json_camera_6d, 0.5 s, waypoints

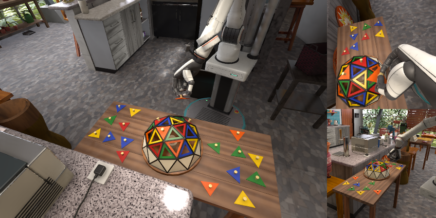R 94 -60 842, -5 100 4, -58 -6 81, 1, tips 25 49 154, 26 80 157, 9 63 91, -14 60 81, -31 58 74. Base. Camera 789, -4 -71 -70
{"arm": {"position": [0.094, -0.060, 0.842], "rotation": [-0.815, -0.018, -0.579, -0.577, -0.059, 0.815], "gripper": 0.001, "thumb": [0.025, 0.049, 0.154], "index": [0.026, 0.080, 0.157], "middle": [0.009, 0.063, 0.091], "ring": [-0.014, 0.060, 0.081], "little": [-0.031, 0.058, 0.074]}, "base": [0.000, 0.000, 0.000]}

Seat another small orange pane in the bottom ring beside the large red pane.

{"arm": {"position": [0.059, -0.004, 0.916], "rotation": [-0.931, -0.089, -0.355, -0.359, 0.033, 0.933], "gripper": 0.000, "thumb": [0.024, 0.052, 0.153], "index": [0.027, 0.076, 0.155], "middle": [0.009, 0.063, 0.091], "ring": [-0.014, 0.060, 0.081], "little": [-0.030, 0.058, 0.074]}, "base": [0.000, 0.000, 0.000]}
